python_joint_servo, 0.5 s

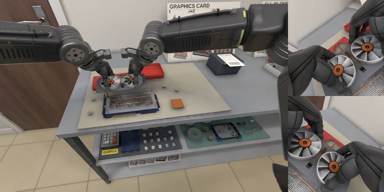R joints 122 27 -116 100 95 -51 67, 543 -23 74, -16 20 -97, 98 17 -12, 81, tips 12 -9 104, 18 87 105, 4 81 105, -11 80 102, -23 80 90. L joints 127 33 -123 104 95 -48 70, 539 67 75, -14 -22 -96, -99 10 12, 81, tips 12 9 104, 18 -88 104, 3 -81 105, -10 -80 102, -23 -88 86. Torso joints 533. Base. Camera 135 -11 386, 70 -10 -71, -14 -99 0
right.servo_j([2.125, 0.478, -2.030, 1.737, 1.651, -0.884, 1.176])
right.gripper.move(0.081)
right.move_thumb(0.012, -0.009, 0.104)
right.move_index(0.018, 0.087, 0.105)
right.move_middle(0.004, 0.081, 0.105)
right.move_ring(-0.011, 0.080, 0.102)
right.move_little(-0.023, 0.080, 0.090)
left.servo_j([2.224, 0.569, -2.151, 1.823, 1.666, -0.830, 1.217])
left.gripper.move(0.081)
left.move_thumb(0.012, 0.009, 0.104)
left.move_index(0.018, -0.088, 0.104)
left.move_middle(0.003, -0.081, 0.105)
left.move_ring(-0.010, -0.080, 0.102)
left.move_little(-0.023, -0.088, 0.086)
torso.move(0.533)
base.move(0.000, 0.000, 0.000)

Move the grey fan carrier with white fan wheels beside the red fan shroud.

right.servo_j([1.962, 0.258, -1.952, 1.252, 1.776, -0.909, 0.863])
right.gripper.move(0.066)
right.move_thumb(0.011, 0.007, 0.107)
right.move_index(0.018, 0.081, 0.106)
right.move_middle(0.003, 0.078, 0.105)
right.move_ring(-0.010, 0.078, 0.103)
right.move_little(-0.023, 0.081, 0.090)
left.servo_j([2.087, 0.528, -2.113, 1.469, 1.790, -0.851, 0.909])
left.gripper.move(0.066)
left.move_thumb(0.011, -0.008, 0.107)
left.move_index(0.018, -0.081, 0.106)
left.move_middle(0.003, -0.077, 0.105)
left.move_ring(-0.011, -0.079, 0.103)
